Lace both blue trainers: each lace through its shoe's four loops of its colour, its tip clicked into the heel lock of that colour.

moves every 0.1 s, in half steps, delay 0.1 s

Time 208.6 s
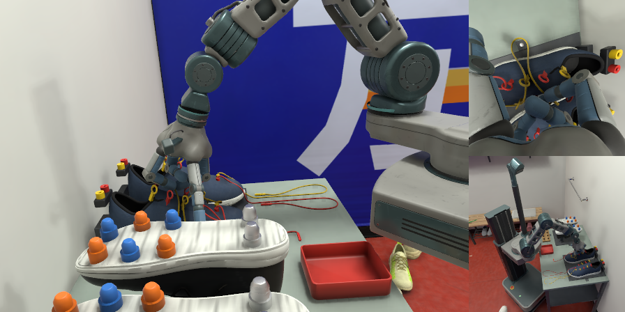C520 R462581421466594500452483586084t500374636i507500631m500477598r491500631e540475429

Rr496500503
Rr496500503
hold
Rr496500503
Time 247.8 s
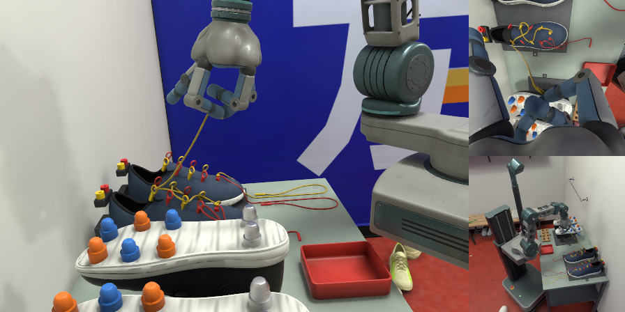C520 R492539394483599499578513438084t500374636i508500630m500476598r492500629e565462427

R541578528516416502500
R537584525513424506500
R528594518509446505500
R519604509506468503500
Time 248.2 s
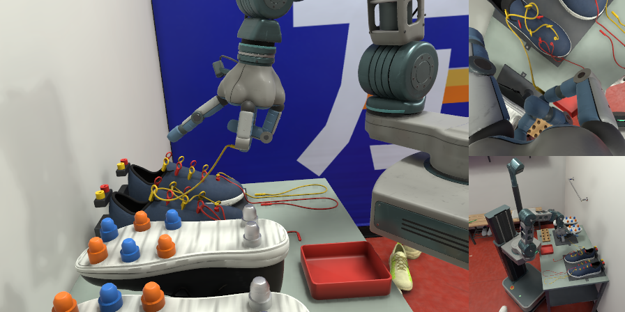C520 R501557399482598500598518493084t500374636i508500630m500476598r492500629e570462430

R512614504502486500500e460518479
R510618501
R508618501
R506616501
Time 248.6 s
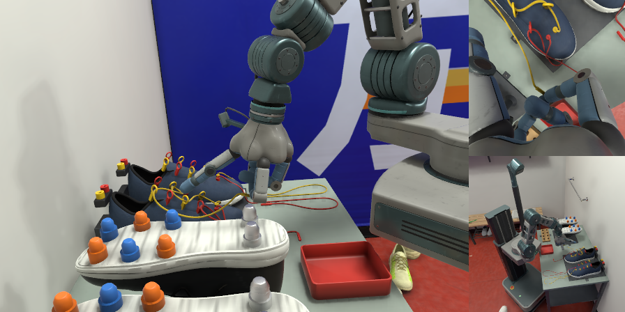C520 R503581400482598500598518503084t500374636i508500630m500476598r492500629e562465425

R508606501
R514592500
R518570498
R520550499
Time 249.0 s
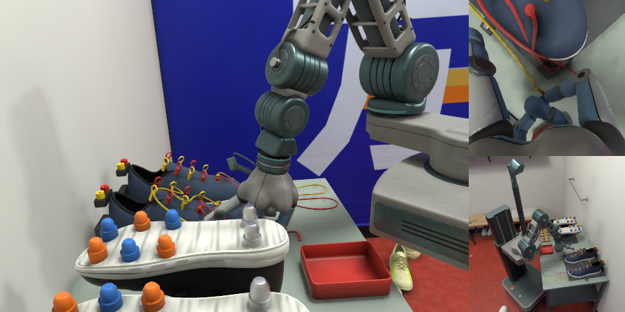C520 R506603400482598500598518503084t500374636i508500630m500476598r492500629e548474416

R524532501
R524520501
R518510500
R514504502e518506504
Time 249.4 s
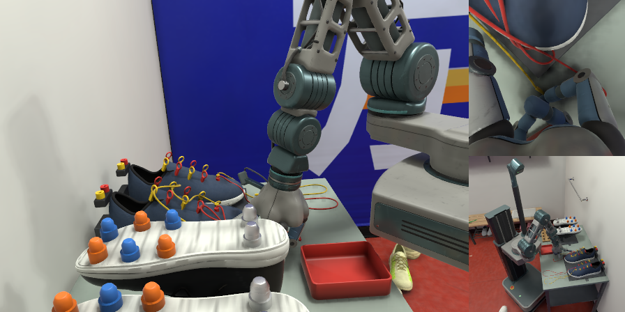C520 R511609400481598500598519503084t500374636i508500630m500476598r492500629e545478412

hold
R504500501
hold
hold
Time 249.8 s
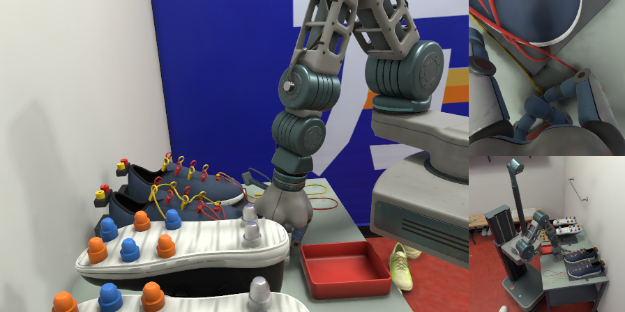C520 R512610400481598500598519503084t500374636i508500630m500476598r492500629e547478413

hold
Ri510500508r499500500
Ri506500500r499500500
Ri510500508r500500501
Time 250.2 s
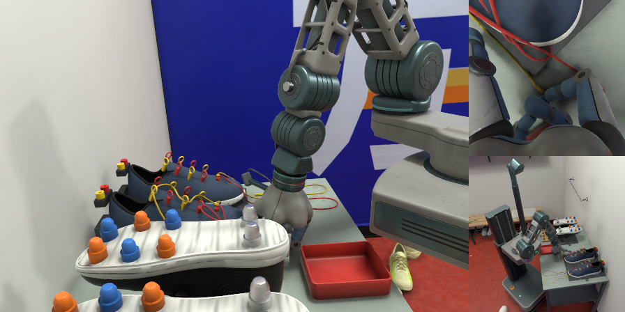C520 R512610400481598500598519503084t500374636i511500632m500476598r492500629e547478413

Ri511500507r500500501
Ri511500507
Ri511500507
Ri511500507r500500499
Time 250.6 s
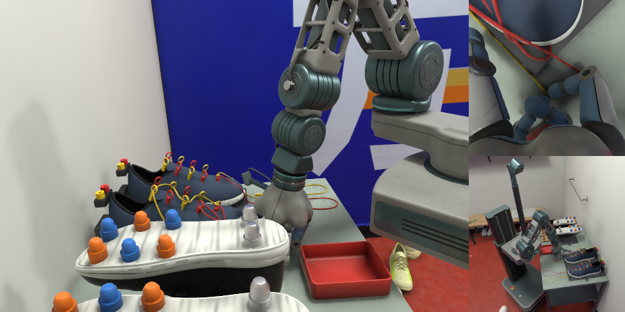C520 R512609400481598500598519503084t500374636i517500634m500476598r492500630e547478413

Ri511500506
Ri511500506
Ri511500506
Ri511500506
Ri511500506
R499504504i511500506
R499498504i511500506
R502488502i511500506
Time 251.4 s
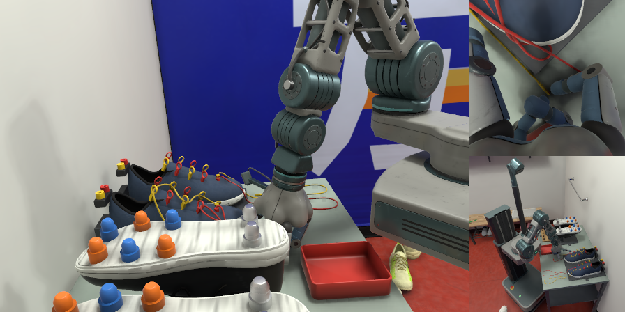C520 R512609400481598500598519503084t500374636i523500635m500476598r492500629e547478413

R512470502i512500505
R522452501i512500505
R530444500500510502500i510500504
R534446500500526502500i505500503e566468523
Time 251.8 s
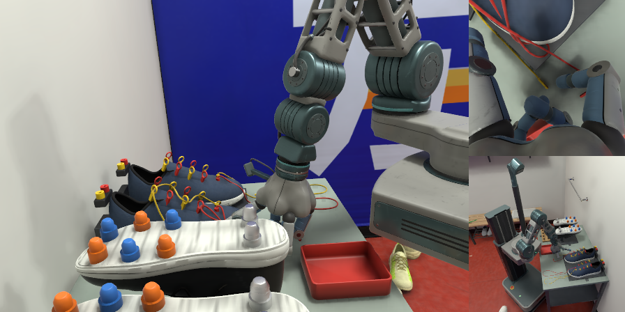C520 R514603400481598500598519503084t500374636i536500641m500476598r492500629e552473416

R526458501500550500500i502500503e551486513
R514474502500574500500i500500503e527496497
R502486498502590502500i500500503e504500482
R498492498502598502500i502500503
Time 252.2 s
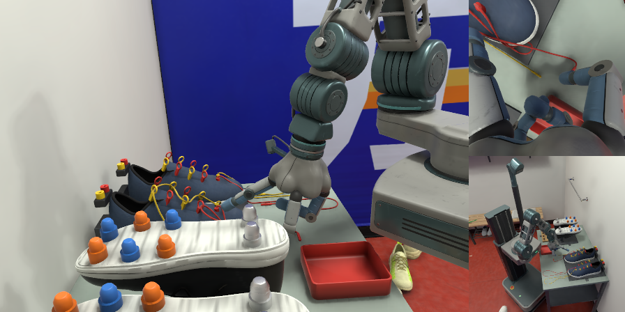C520 R519594401481598506593520469084t500374636i541500646m500476598r492500629e563469419

R498494500502602502500i503500503
R496494501502602500500i504500503
R494496501502600500500i504500503
R490500501502600500500i504500503
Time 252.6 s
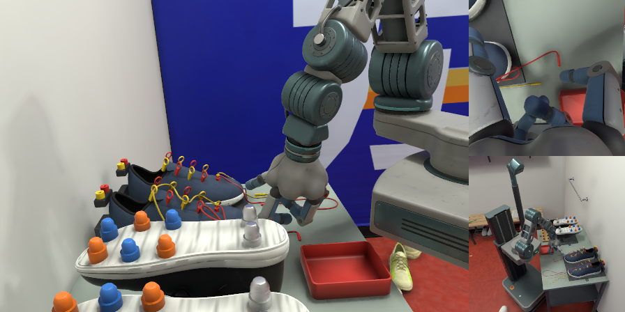C520 R519592401489598519547522415084t500374636i544500649m500476598r492500629e560471414

R484506500504602501500i504500503
R478510499504602499500i504500502
R476512499502600498500i505500502
R476512501502600500500i505500502
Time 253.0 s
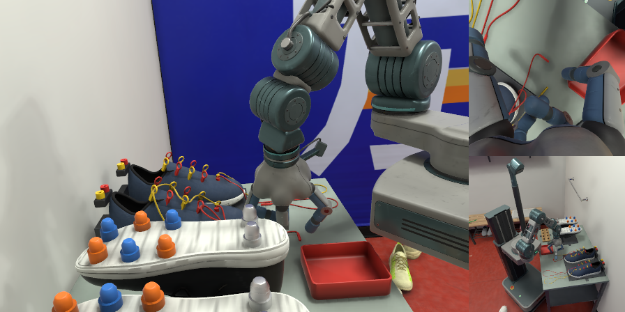C520 R517593401506597524476525406084t500374636i549500653m500476598r492500629e551475412

R476512501502600500500i505500502e461530517
R476512499500600498500i504500502
R478512501500598498500i504500502
R478510499500590498500i504500502
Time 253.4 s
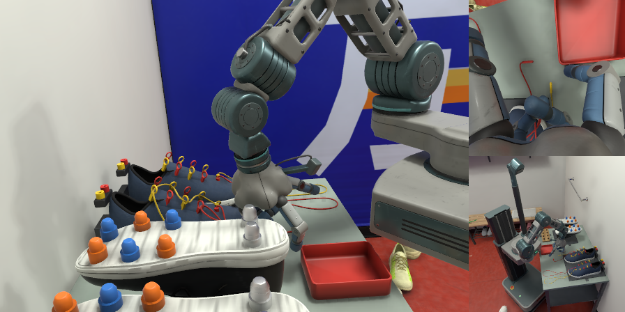C520 R512596400522596515419526447084t500374636i555500655m500476598r492500629e542481415

R482508500498568498500i505500502
R490504501498544500500i505500501
R496502501498522500500
hold
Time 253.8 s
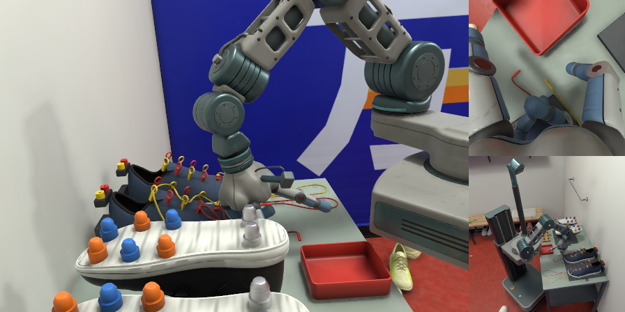C520 R508597400528596502404528494084t500374636i560500657m500476598r492500629e537484420

hold
hold
Rt500518514i482500493m500510510r489500497
Rt500559531i460500471m500535524r490500496
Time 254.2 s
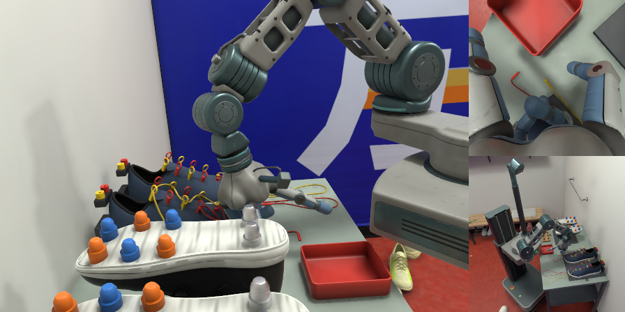C520 R508597400528596501404528497084t500374636i562500657m500476598r492500629e537484420

Rt500599527m500539523
Rt500602507i478500478m500530516r495500497
Rt500567494m500514505r496500499
Rt500530491i497500495m500506501
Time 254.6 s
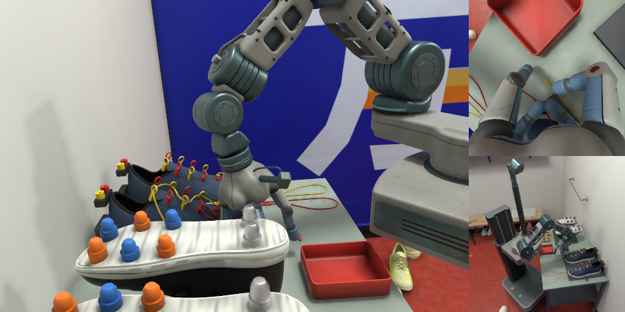C520 R508597400528596501404528497025t500467668i524500631m500511622r482500625e537484420

Rt500512495i498500495m500506501
hold
Rm500504501
Rt500492501m500495502
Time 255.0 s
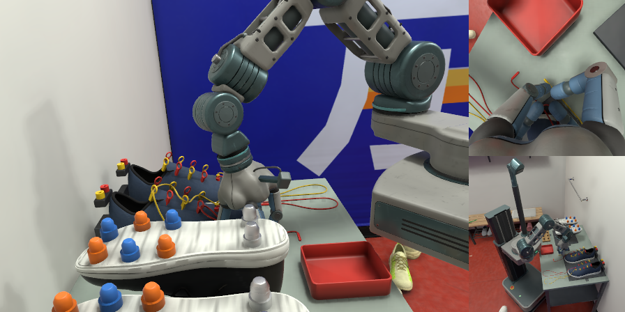C520 R508597400528596501404528497001t500499658i521500625m500519624r479500625e537484420

Rm500495502
Rt500492501m500495502
Rt500475508m500495502
Rt500473508m500495501
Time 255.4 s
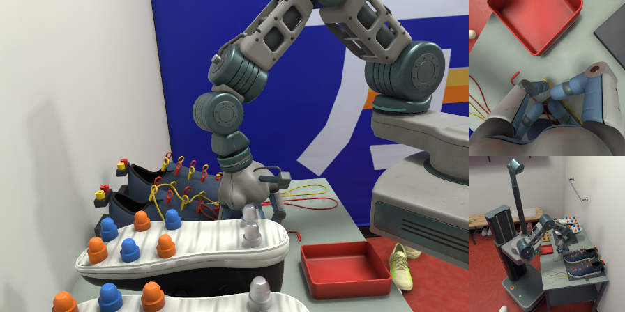C520 R508597400528596501404528497005t500492659i521500624m500515626r479500625e537484420

Rt500473507m500495501
Rt500472503m500494500
Rt500472501m500494499
Rt500472499m500493498
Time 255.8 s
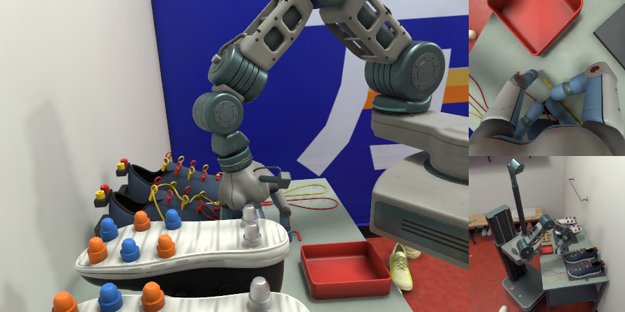C520 R508597400528596501404528497032t500458668i521500624m500510628r479500625e537484420

Rt500474496m500493496
Rt500480495m500493496
Rt500484495m500493495
Rt500481493m500493495
